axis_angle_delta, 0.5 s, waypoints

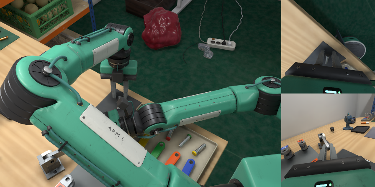R 341 501 50, -15 98 -14, 99 15 1, 12. L 527 381 16, -22 4 -97, -18 -98 0, 26. Camera -81 383 740, 64 -7 -77, -12 -99 0

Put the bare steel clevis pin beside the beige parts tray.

right position: 0.0 0.0 0.0; rotation: -0.05 0.48 -0.87 0.2; gripper: 0.9
left position: -0.5 0.8 3.9; rotation: -0.33 0.62 -0.71 2.8; gripper: 3.3
